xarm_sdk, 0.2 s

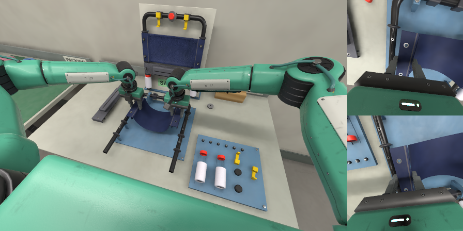R 552 118 932, 0 -2 -100, 1 100 -2, 40. L 550 346 929, 0 1 -100, -2 -100 -1, 40. Base. Head 15 51. Camera 130 23 1453, 61 16 -78, 26 -97 0
right.set_servo_cartesian([551.8, 117.5, 931.7, -179.0, 0.2, 179.4])
right.set_gripper_position(310)
left.set_servo_cartesian([550.1, 346.0, 929.1, -179.6, -0.2, -1.2])
left.set_gripper_position(310)
base.move(0.0, 0.0, 0.0)
head.move(15.0, 50.7)

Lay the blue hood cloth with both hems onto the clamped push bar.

right.set_servo_cartesian([550.5, 104.9, 929.6, -179.4, 0.0, 179.4])
right.set_gripper_position(269)
left.set_servo_cartesian([549.8, 360.2, 926.7, -180.2, -0.3, -1.2])
left.set_gripper_position(266)
base.move(0.1, 0.0, 0.0)
